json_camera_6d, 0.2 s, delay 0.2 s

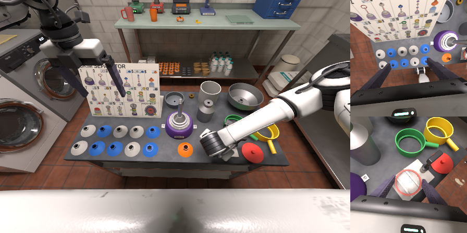R 219 139 584, 41 21 89, 64 62 -45, 93. L -258 -85 420, 0 58 81, 100 0 0, 128. Base. Camera 586, 0 -58 -81
{"right": {"position": [0.219, 0.139, 0.584], "rotation": [0.647, -0.754, -0.115, 0.644, 0.621, -0.446], "gripper": 0.093}, "left": {"position": [-0.258, -0.085, 0.420], "rotation": [-0.004, -0.813, 0.582, 1.000, -0.004, 0.002], "gripper": 0.128}, "base": [0.000, 0.000, 0.000]}

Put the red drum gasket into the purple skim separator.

{"right": {"position": [0.216, 0.117, 0.556], "rotation": [0.640, -0.760, -0.110, 0.654, 0.615, -0.441], "gripper": 0.091}, "left": {"position": [-0.258, -0.085, 0.420], "rotation": [-0.004, -0.813, 0.582, 1.000, -0.004, 0.002], "gripper": 0.128}, "base": [0.000, 0.000, 0.000]}
